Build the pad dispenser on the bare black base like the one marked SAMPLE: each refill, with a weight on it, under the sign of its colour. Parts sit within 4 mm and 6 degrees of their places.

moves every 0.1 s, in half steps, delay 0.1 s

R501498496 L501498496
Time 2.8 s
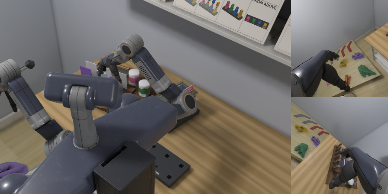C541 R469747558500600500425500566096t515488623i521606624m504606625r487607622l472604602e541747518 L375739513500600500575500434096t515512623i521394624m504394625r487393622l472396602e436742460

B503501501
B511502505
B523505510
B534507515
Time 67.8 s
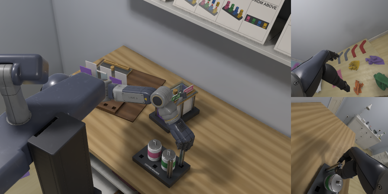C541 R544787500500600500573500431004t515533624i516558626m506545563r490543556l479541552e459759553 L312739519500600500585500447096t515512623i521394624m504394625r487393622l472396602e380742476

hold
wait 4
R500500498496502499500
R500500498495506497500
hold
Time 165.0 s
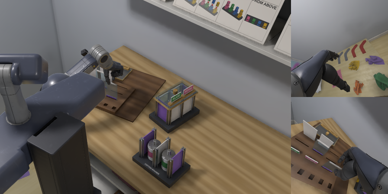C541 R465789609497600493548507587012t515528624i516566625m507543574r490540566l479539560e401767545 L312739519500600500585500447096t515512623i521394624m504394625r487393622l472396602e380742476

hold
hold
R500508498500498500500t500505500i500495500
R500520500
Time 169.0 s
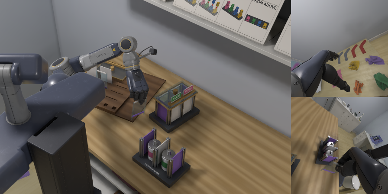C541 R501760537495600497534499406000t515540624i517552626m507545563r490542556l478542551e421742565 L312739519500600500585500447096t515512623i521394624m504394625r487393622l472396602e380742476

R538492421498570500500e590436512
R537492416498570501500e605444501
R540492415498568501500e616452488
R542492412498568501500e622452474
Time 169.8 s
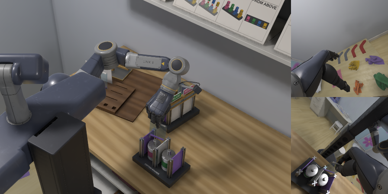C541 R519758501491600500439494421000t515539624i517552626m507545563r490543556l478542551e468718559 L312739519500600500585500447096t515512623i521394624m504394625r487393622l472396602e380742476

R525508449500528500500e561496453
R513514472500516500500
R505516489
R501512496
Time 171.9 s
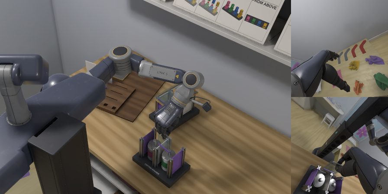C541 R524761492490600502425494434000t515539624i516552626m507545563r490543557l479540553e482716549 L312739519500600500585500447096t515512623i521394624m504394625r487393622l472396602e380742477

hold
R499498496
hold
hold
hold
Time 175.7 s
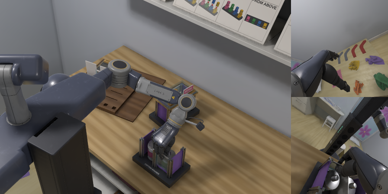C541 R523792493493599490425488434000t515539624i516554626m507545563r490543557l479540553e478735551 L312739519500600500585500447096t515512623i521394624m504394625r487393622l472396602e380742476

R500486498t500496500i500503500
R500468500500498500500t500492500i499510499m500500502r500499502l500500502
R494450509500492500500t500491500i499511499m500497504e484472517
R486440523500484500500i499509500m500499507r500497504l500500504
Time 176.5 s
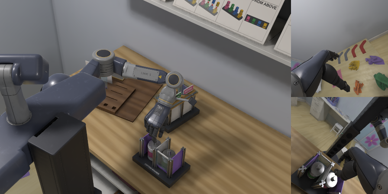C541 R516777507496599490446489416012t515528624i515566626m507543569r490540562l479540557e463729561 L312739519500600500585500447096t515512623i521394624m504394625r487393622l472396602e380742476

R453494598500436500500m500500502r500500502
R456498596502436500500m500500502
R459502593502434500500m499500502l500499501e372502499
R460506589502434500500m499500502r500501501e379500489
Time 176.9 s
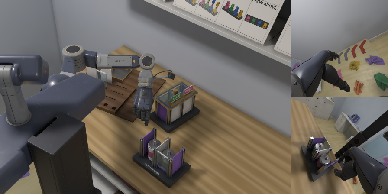C541 R506776530502599490492490401012t515528624i515566626m507543572r490539565l479540559e433729568 L312739519500600500585500447096t515512623i521394624m504394625r487393622l472396602e380742477

R460506585501434502500m500501502e389498481
R461508581501434502500r500501501
R463508582504436501500m500501501
R464508580502436500500e418502465
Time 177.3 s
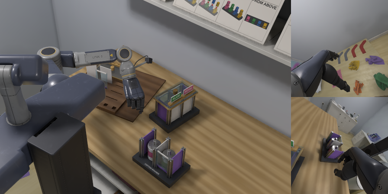C541 R499777546505600492535491407012t515528624i515566626m506543574r490540566l478539560e409729564 L312739519500600500585500447096t515512623i521394624m504394625r487393622l472396602e380742477

R464508580501434502500e430494466
R464510578501434502500e440494467
R464510578501434502500e443496465
R464508578502434500500e452492468
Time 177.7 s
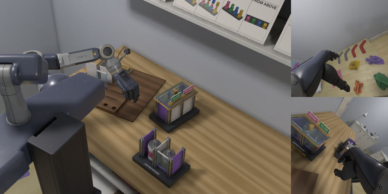C541 R490780567507600496580492440012t515528624i515566626m506544574r490540566l478539560e393728556 L312739519500600500585500447096t515512623i521394624m504394625r487393622l472396602e380742476

R464510578501436502500e460490471
R464508580501436502500e472482479
R463508582501434502500e476478482
R463508582501434502500e486478488
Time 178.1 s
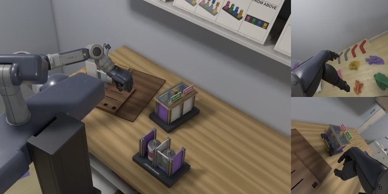C541 R481782585506600499599494485012t515528624i515566626m506544574r490540566l478539560e384725550 L312739519500600500585500447096t515512623i521394624m504394625r487393622l472396602e380742476

R461510583500434502500e495468495
R460510585500434500500e504462501
R458508588502434500500e515456508
R457508592500434502500
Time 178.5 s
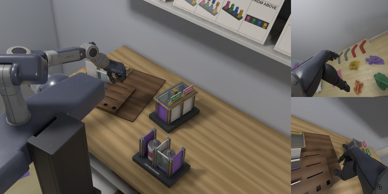C541 R472785604505600502594495534012t515528624i515566626m506544574r490540566l478539560e383719549 L312739519500600500585500447096t515512623i521394624m504394625r487393622l472396602e380742476

R455506598500436502500
R455506600500438502500e543466525
R457506590500446502500e549476528
R462504579500456502500e541492525
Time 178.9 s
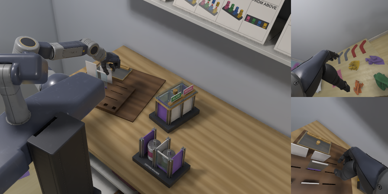C541 R462787626503600502568497573012t515528624i515566626m506544574r490540566l478539560e390710553 L312739519500600500585500447096t515512623i521394624m504394625r487393622l472396602e380742476

R471506561502466500500e532504520
R477508542502476500500e525508516
R487510526500486500500e518508511
R493510513500494502500e514510510
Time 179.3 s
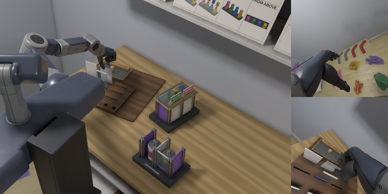C541 R456788638502600502549497587012t515528624i515566626m506544574r490540566l478539560e397709557 L312739519500600500585500447096t515512623i521394624m504394625r487393622l472396602e380742476

R500506502e507510506
hold
hold
hold
hold
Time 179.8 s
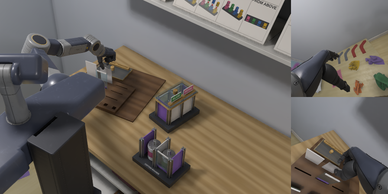C541 R455790640501600502548498588012t515528624i515566626m506544574r490540566l478539560e399710558 L312739519500600500585500447096t515512623i521394624m504394625r487393622l472396602e380742476

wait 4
R501506496502498499500t500504500i500494500
R501516496
R501522494500500500500t500504500i501493499
R501522496t500504500i501493499
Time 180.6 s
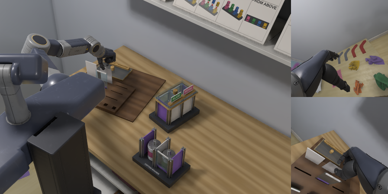C541 R455792639502600503547496588007t515531624i515562626m506544574r490540566l478539560e399711558 L312739519500600500585500447096t515512623i521394624m504394625r487393622l472396602e380742476

R501516496i501494500
R501508496t500504500
Rt499504500i500496500
Rt499504500i500495500
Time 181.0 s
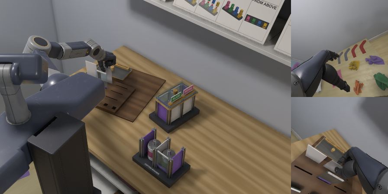C541 R455796639502600503548497588000t515535624i516555626m506544574r490540566l478539560e399713559 L312739519500600500585500447096t515512623i521394624m504394625r487393622l472396602e380742476

Rt500504500
Rt500501500i500499500
R500498498t501504498i501495498m500500499
Rt501508497i502491497m500500497r500500497l501501498
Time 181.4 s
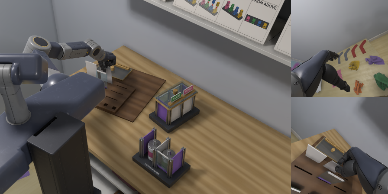C541 R455796639502600503548497588000t515537625i516553626m506544574r490540566l478539560e399713559 L312739519500600500585500447096t515512623i521394624m504394625r487393622l472396602e380742476

Rt501510496i502490496
Rt501510497m500500497l501501497
R501494496m500500497r500500497
R501480496m500500497l500500498
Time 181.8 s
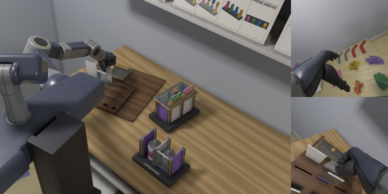C541 R455796639502600503548497588000t515538624i517551625m506544571r491540563l479540557e399713559 L312739519500600500585500447096t515512623i521394624m504394625r487393622l472396602e380742476

R501460496m500500497r499500497l500500498
R506436493e496466491
R515420487500502500500m500500497r500500497l500501498e502454490
R538418472502504500500e508452492
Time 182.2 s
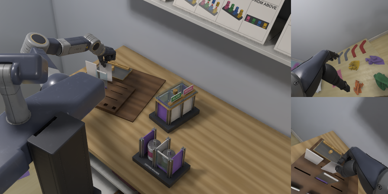C541 R456786639502600503548497588000t515539624i517552625m506544567r490540560l479540555e398709558 L312739519500600500585500447096t515512623i521394624m504394625r487393622l472396602e380742476

R559430453500504502500m500500497r500501497l500501498e507472496
R574452434500504502500e504490499
R578472418501506502500m500501498l500501498e503504503
R577484406502508500500e502516507
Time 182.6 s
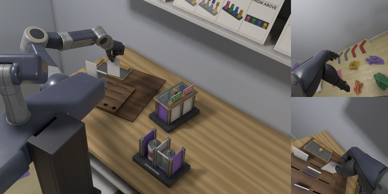C541 R469773628501600503551497586000t515539624i517552625m506544564r490541557l478541552e399701556 L312739518500600500585500447096t515512623i521394624m504394625r487393622l472396602e380742476

R572490400500508500500m500501499r500501499e506514508
R567492397500508502500e512518511
R565492395501508502500e519514513
R562492392502508500500e525520516
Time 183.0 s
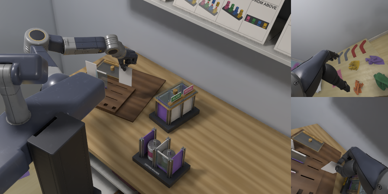C541 R484771607500600504556496583000t515539624i517552625m506545563r490542556l478542551e401704558 L312739519500600500585500447096t515512623i521394624m504394625r487393622l472396602e380742476

R558490389501508502500e530522520
R556488388500508502500e542528523
R554488390500510502500e548524522
R552488389501510502500e562530524
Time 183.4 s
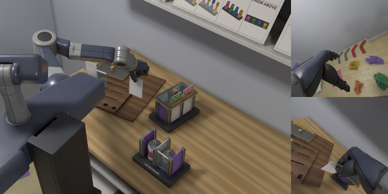C541 R497769583500600505561496579000t515539624i517552625m506545563r490542556l478542551e408708562 L312739519500600500585500447096t515512623i521394624m504394625r487393622l472396602e380742476

R553486387501508502500e577514521
R553484387502508500500e589506516
R552482389502510500500
R550482389501510502500
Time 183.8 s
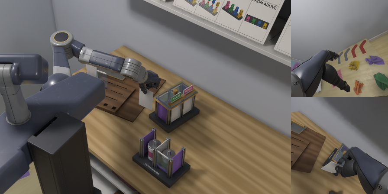C541 R508766560499600507566495575000t515539624i517552625m506545563r490542556l478542551e424712566 L312739519500600500585500447096t515512623i521394624m504394625r487393622l472396602e380742476

R550480389501508502500
R553480387500508502500e616480479
R554480390500508502500e618478465
R556480390502508500500t503509497r499501500e616482456
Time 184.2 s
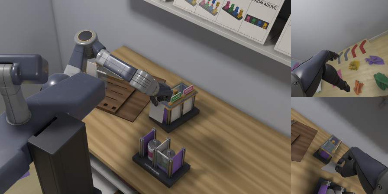C541 R520762536498600508571496570000t515539624i517552625m506545563r490542556l478542551e448709565 L312739519500600500585500447096t515512623i521394624m504394625r487393622l472396602e380742476

R557482393502506500500e614494448
R555486402501506502500e602506445
R550492414e586510445
R541498434500504500500e561504453
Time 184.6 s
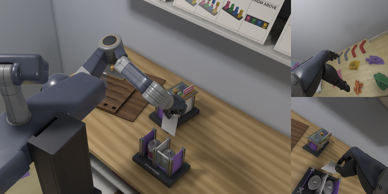C541 R532758515498600509574496567000t515539624i517552625m506545563r489543556l478542551e473707554 L312739518500600500585500447096t515512623i521394624m504394625r487393622l472396602e380742476

R530504452
R517510473
R507516489
R503512497
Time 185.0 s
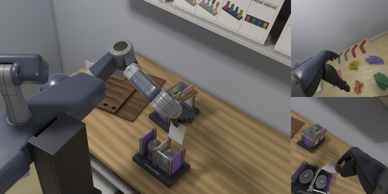C541 R537760506498600509575496566000t515539624i517552625m506545563r489543556l478542551e484708546 L312739518500600500585500447096t515512623i521394624m504394625r487393622l472396602e380742476

hold
hold
hold
Rl501499501
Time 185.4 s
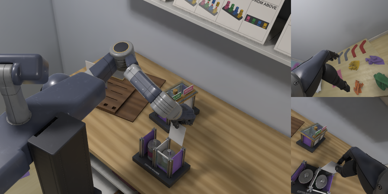C541 R538761506498600509575496566000t515539624i517552625m506545563r489543556l478542551e484709546 L312739519500600500585500447096t515512623i521394624m504394625r487393622l472396602e380742476

hold
hold
Rl501499501
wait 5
R500504498502504499500
R500508498502508499500
R500510498
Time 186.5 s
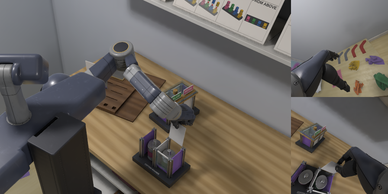C541 R538762506499600510577495564000t515539624i517552625m506545563r489543557l479540552e484709546 L312739518500600500585500447096t515512623i521394624m504394625r487393622l472396602e380742476

R503508497
R504508493
R507510489
R504510493
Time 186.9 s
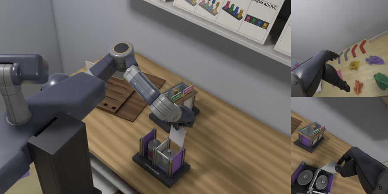C541 R538764506499600510577495563000t515539624i517552625m506545563r489543557l479540552e484710546 L312739519500600500585500447096t515512623i521394624m504394625r487393622l472396602e380742476

R501508496
R500504498
R500502498
hold
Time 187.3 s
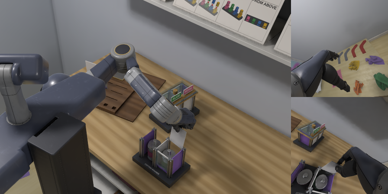C541 R539766505499600510577495563000t515539624i517552625m506545563r489543557l479540552e485711545 L312739519500600500585500447096t515512623i521394624m504394625r487393622l472396602e380742476

hold
hold
R496508501497500497500
R492518506494500492500e481510520
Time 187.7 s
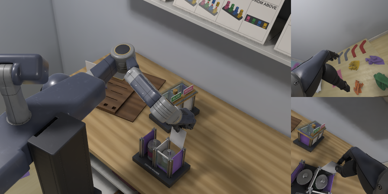C541 R539766506499600510577495563000t515539624i517552625m506545563r489543557l479540552e485712545 L312739518500600500585500447096t515512623i521394624m504394625r487393622l472396602e380742476

R490526508492500490500e478514521
R490532506492500492500e478518523
R494544501
R499556498
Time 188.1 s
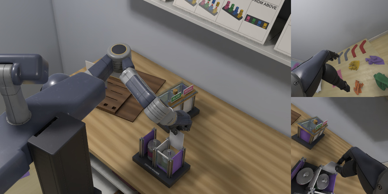C541 R537772507505600504577494563000t515539624i517552625m506545563r489543557l479540552e480715550 L312739519500600500585500447096t515512623i521394624m504394625r487393622l472396602e380742476

R501562496500500500500
R503562497e505532497
R500554498e505524497
R500540498e504516499
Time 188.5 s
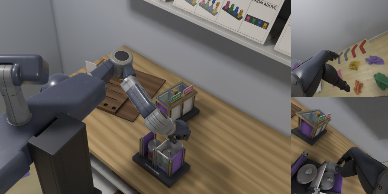C541 R537784507505600503577494564000t515539624i517552625m506545563r489543557l479540552e481722550 L312739519500600500585500447096t515512623i521394624m504394625r487393622l472396602e380742477

R500528498
R499518496
R500508498
R500502498
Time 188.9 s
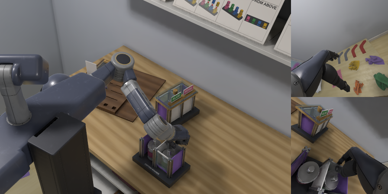C541 R537791507505600503577494563000t515539624i517552625m506545563r489543557l479540552e482725550 L312739519500600500585500447096t515512623i521394624m504394625r487393622l472396602e380742476

hold
hold
R500502498t501504499i500495499
R500504498t501500500i500499500
Rt500498500i500501500
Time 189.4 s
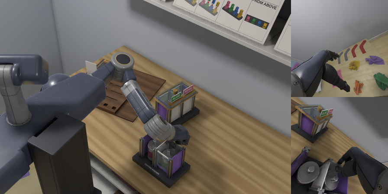C541 R537791507505600503577494563000t515539624i517552626m506545563r489543557l479540552e482725550 L312739519500600500585500447096t515512623i521394624m504394625r487393622l472396602e380742476

R500498498t500497500i500502499
R500484498t500497500i499507501
R498466500t500493500i499512499m500499503r500499502l500500502
R490446508t500491500i499516499m500499507r500498504
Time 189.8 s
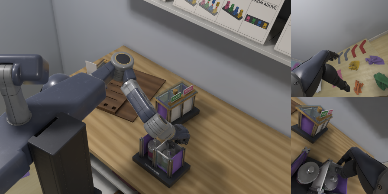C541 R537790507505600503577494564000t515534624i517553626m506545563r489543557l479540552e481725550 L312739519500600500585500447096t515512623i521394624m504394625r487393622l472396602e380742476

R480434522500498500500t500495500i499512499m500498507r500499503l500499505e470458521
R461442550500494500500t500498500i499506500m500500504r501497504e440462543
R442458574500494502500m500500502r501498504l501499504e410474556
R433478588499494504500m500500502e392482556
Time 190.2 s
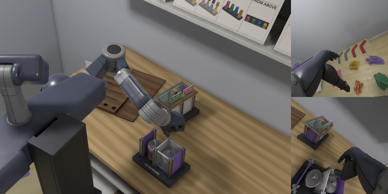C541 R530777516505600503575494565012t515528624i515566625m506544570r490540562l478539557e474718555 L312738518500600500585500447096t515512623i521394624m504394625r487393622l472396602e380742476

R431494594497492503500m500499503r500500502e376486550
R433504597498490501500m500500502l500500501e371494538
R435510595500490502500m500500502r500501501e370500528
R435512595499492504500m500501502r500501501e373504512
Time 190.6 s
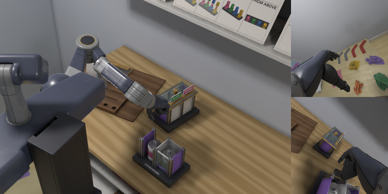C541 R515777537504600502571496570012t515528624i515566625m506543573r490539564l479539559e448715566 L312739519500600500585500447096t515512623i521394624m504394625r487393622l472396602e380742476

R435514597499490504500r500501501e374506502
R435514597497490503500r500500501e377502490
R435514597497490503500e387498480
R435512597498490501500e398498473
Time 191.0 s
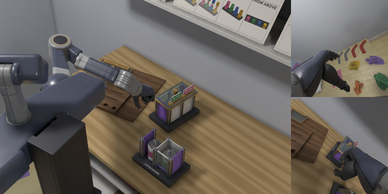C541 R502779555501600500567499574012t515528624i515566625m506544574r491540565l479539560e420716566 L312739519500600500585500447096t515512623i521394624m504394625r487393622l472396602e380742476

R435512597500490502500e411500470
R435510595500490502500e423502469
R435510595498490501500e433504469
R433510597497490503500e445502472
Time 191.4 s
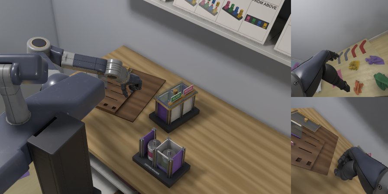C541 R486783580499600498561502580012t515528624i515566625m506544574r491540566l479539560e400715560 L312739519500600500585500447096t515512623i521394624m504394625r487393622l472396602e380742476

R433510597497490503500e459502475
R435508597498490501500e468504480
R435506597500490502500e473506483
R433506595500492502500e484510490
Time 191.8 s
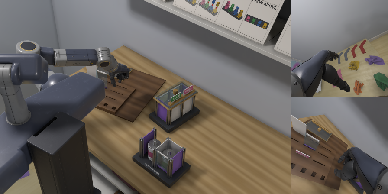C541 R473785599498600496555505583012t515528624i515566625m506544574r491540566l479539560e391716555 L312739519500600500585500447096t515512623i521394624m504394625r487393622l472396602e380742476

R434508593500492502500e491520496
R440506586500494502500e496518499
R446508575500494502500e501520502
R459508558e505522505
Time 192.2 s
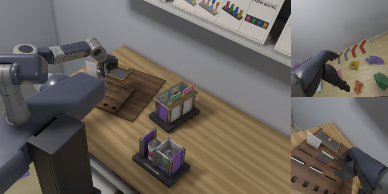C541 R457787621497600494549507587012t515528624i515566625m506544574r491540566l479539560e388719553 L312739519500600500585500447096t515512623i521394624m504394625r487393622l472396602e380742476

R471506540500498500500e507518506
R482508524e503514503
R490508514
R497502505
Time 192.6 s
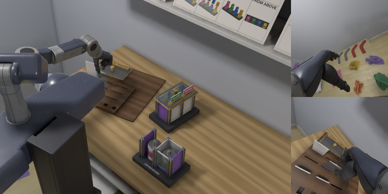C541 R451789630497600493548507587012t515528624i515566625m506544574r491540566l479539560e389722554 L312739519500600500585500447096t515512623i521394624m504394625r487393622l472396602e380742476

hold
hold
R500508498500498502500t500504500i500496500
R500518500
R502526500498500501500t500504500i500495500
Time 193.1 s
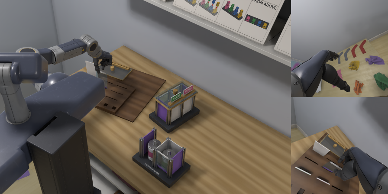C541 R450790631497600493547507588011t515528624i515565625m506544574r491540566l479539560e390723554 L312739518500600500585500447096t515512623i521394624m504394625r487393622l472396602e380742476

R502524500t499504500i500495500
R500516498t500504500i501495500
R500506498t500504500i501495500
Rt500504500i500495500
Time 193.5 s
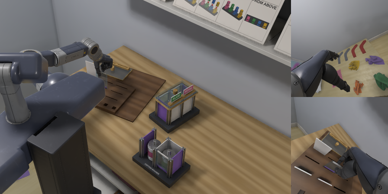C541 R450796631496600492547509588003t515534624i516559626m506544574r491540566l479539560e391726555 L312739519500600500585500447096t515512623i521394624m504394625r487393622l472396602e380741476

Rt500504500i500495500
R501498496t500504500i501495500
Rt500504500i501496500
Rt500501499
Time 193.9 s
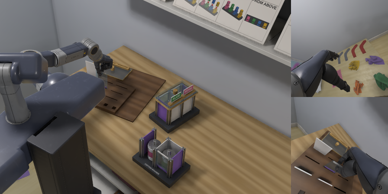C541 R450796631496600492547509588000t515538624i516554626m506544574r491540566l479539560e391727555 L312739519500600500585500447096t515512623i521394624m504394625r487393622l472396602e380741476

Rt501505498i501493497m500500498r499501499l500500499
Rt501510496i501490495m500500497r500500497l501500497
Rt501511496i501491496m500500497
Rt501514496i502491497m500500497r500500497l501501497
